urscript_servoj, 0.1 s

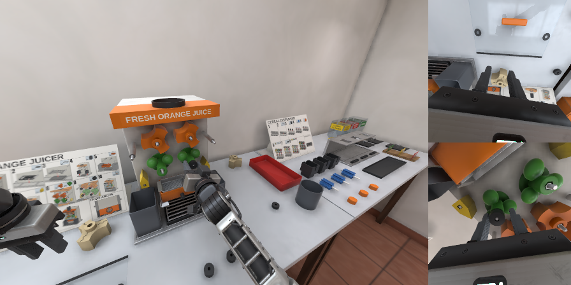R joints 24 -1 -35 98 -24 -34 52, 585 32 242, 94 34 0, -32 89 33, 42. L joints 57 84 -53 127 84 -89 51, 352 341 194, 15 1 -99, -15 99 -2, 36. Torso joints 396. Base. Camera 132 -9 542, 90 -8 -42, -9 -100 0
servoj([0.4144, -0.0176, -0.6184, 1.7187, -0.4173, -0.5922, 0.9120]) # right
rq_move(158) # right
servoj([0.9946, 1.4744, -0.9295, 2.2235, 1.4655, -1.5468, 0.8834]) # left
rq_move(172) # left
set_torso([0.396])
set_base([0.000, 0.000, 0.0000])

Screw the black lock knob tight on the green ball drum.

servoj([0.4662, 0.0551, -0.6994, 1.7186, -0.4666, -0.6237, 0.7827]) # right
servoj([0.9948, 1.4733, -0.9294, 2.2233, 1.4651, -1.5479, 0.8840]) # left
set_base([0.000, 0.000, -0.0002])
